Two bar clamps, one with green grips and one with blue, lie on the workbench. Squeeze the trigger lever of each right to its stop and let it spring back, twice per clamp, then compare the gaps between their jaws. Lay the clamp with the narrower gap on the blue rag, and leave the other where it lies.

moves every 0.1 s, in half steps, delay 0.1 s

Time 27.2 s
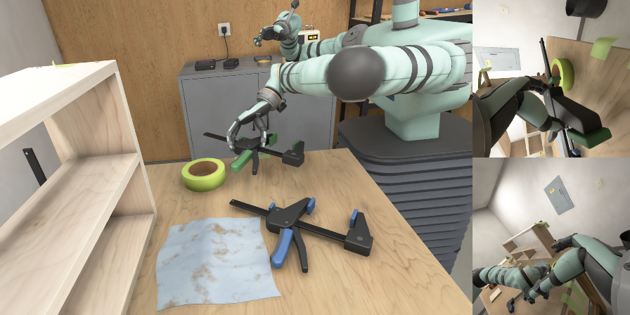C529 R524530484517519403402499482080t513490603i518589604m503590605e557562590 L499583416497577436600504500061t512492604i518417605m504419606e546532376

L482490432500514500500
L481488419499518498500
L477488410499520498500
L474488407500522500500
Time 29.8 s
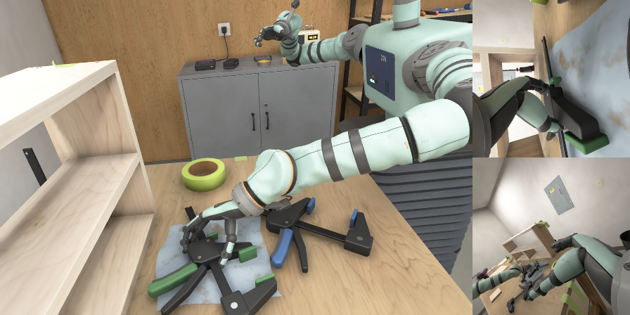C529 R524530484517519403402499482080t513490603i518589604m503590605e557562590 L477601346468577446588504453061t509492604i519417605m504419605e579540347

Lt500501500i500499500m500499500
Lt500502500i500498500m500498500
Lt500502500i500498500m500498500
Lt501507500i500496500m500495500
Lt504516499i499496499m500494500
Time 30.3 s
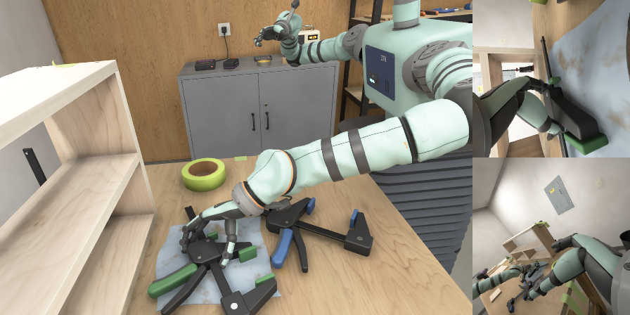C529 R524530484517519403402499482080t513490603i518589604m503590605e557562590 L477601346468577445588504453067t508495604i519414604m504416605e579540347

Lt505518498
Lt506515496i499500500m499498500
Lt505509497
Lt503504498
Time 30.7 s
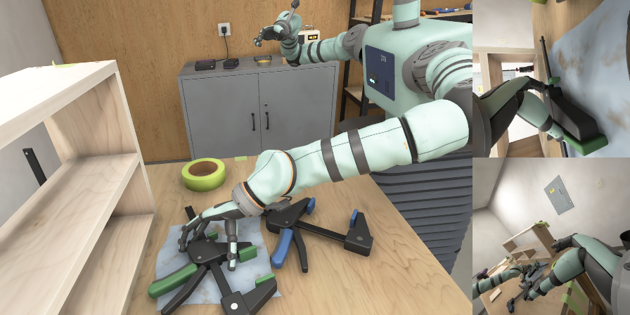C529 R524530484517519403402499482080t513490603i518589604m503590605e557562590 L477601346468577445588504453081t512513602i518412605m504410605e579540347

Lt501498501m500501500
Lt500496501i500501500
L503492503t500495502
L501474502t500495502
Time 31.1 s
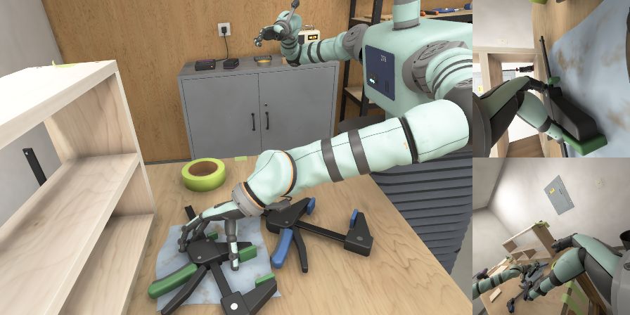C529 R524530484517519403402499482080t513490603i518589604m503590605e557562590 L477601346468577445588504453081t515515601i518411604m503411605e579540347

L501450502t499496502
L505430503
L513416505t498499500
L526410513t499500500
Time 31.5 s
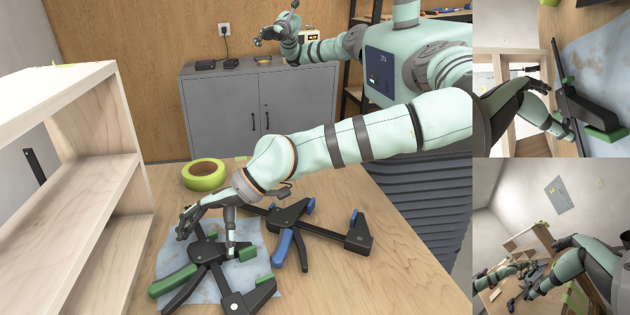C529 R524530484517519403402499482080t513490603i518589604m503590605e557562590 L477592346467577445588504453081t514510603i518412604m504411605e581536347

L538412522
L545426526
L549442525
L548456524
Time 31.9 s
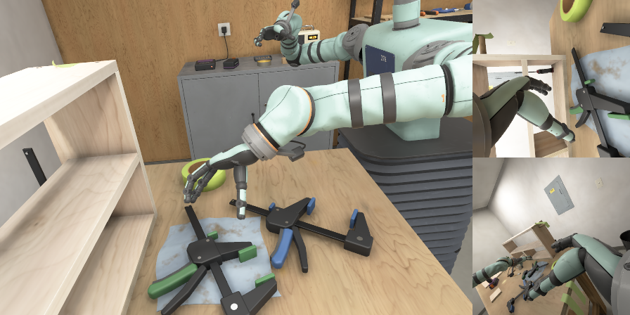C529 R524530484517519403402499482080t513490603i518589604m503590605e557562590 L485574350467577445588504453081t513510603i518412604m504411605e589527345

L540468520
L524482512
hold
hold
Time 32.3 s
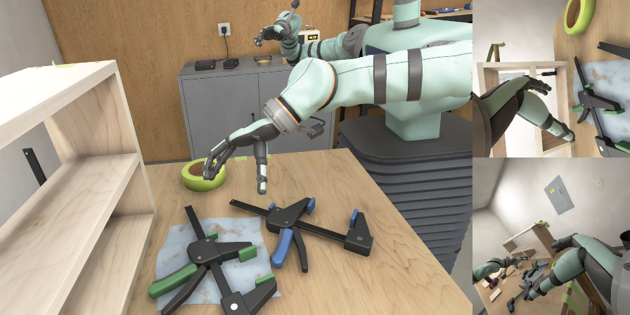C529 R524530484517519403402499482080t513490603i518589604m503590605e557562590 L493567354467577445588504453081t513510603i518412604m504411605e597524345

hold
hold
hold
hold
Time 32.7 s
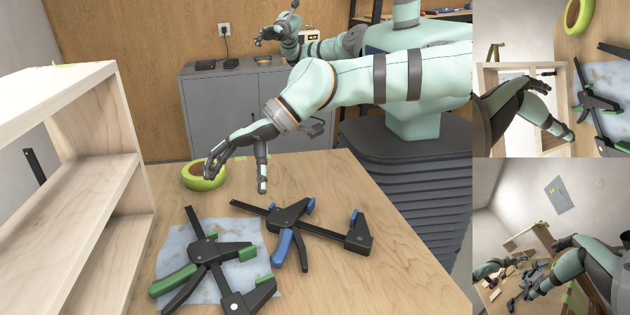C529 R524530484517519403402499482080t513490603i518589604m503590605e557562590 L492567354468577445588504453081t513510603i518412604m504411605e596524345

hold
hold
hold
hold
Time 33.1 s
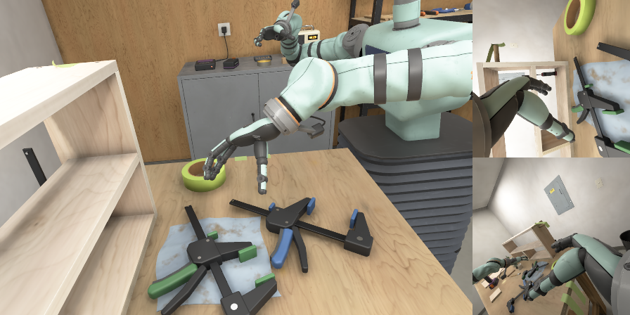C529 R524530484517519403402499482080t513490603i518589604m503590605e557562590 L492567354468577445588504453081t513510603i518412604m504411605e596524345

hold
hold
hold
hold
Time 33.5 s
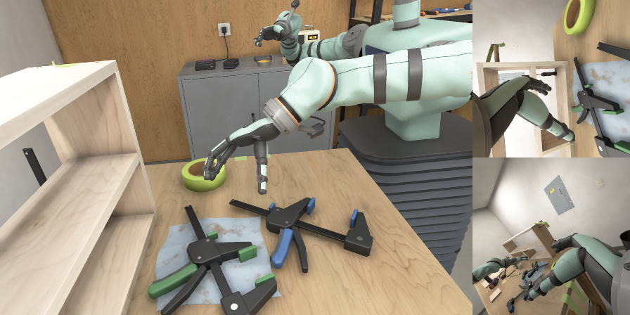C529 R524530484517519403402499482080t513490603i518589604m503590605e557562590 L492567354468577445588504453081t513510603i518412604m504411605e596524345

done
